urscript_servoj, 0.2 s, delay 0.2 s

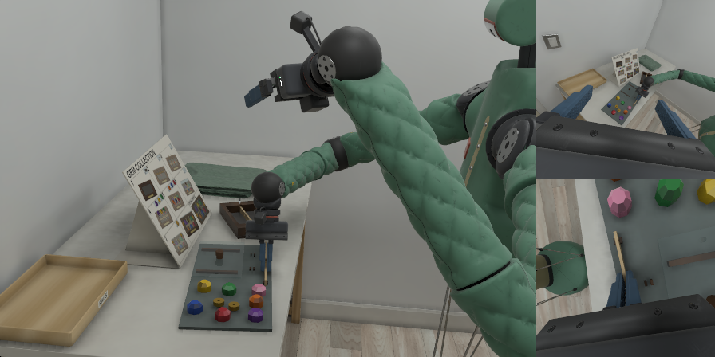R joints 59 36 -76 113 -108 78 -25, 643 1 26, -4 31 -95, 99 12 0, 4. L joints 20 69 26 120 -62 78 -16, 572 468 568, 50 -76 -41, -83 -56 2, 110. Torso joints 684. Base. Camera 477 1511 758, 10 -95 -30, -99 -12 3
servoj([1.0269, 0.6340, -1.3310, 1.9801, -1.8819, 1.3531, -0.4285]) # right
rq_move(246) # right
servoj([0.3467, 1.2035, 0.4473, 2.0911, -1.0789, 1.3539, -0.2732]) # left
rq_move(0) # left
set_torso([0.684])
set_base([0.000, 0.000, 0.0000])

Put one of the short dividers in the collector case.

servoj([1.0385, 0.6335, -1.3234, 1.9892, -1.8695, 1.3659, -0.4202]) # right
rq_move(255) # right
set_base([0.000, 0.000, 0.0001])
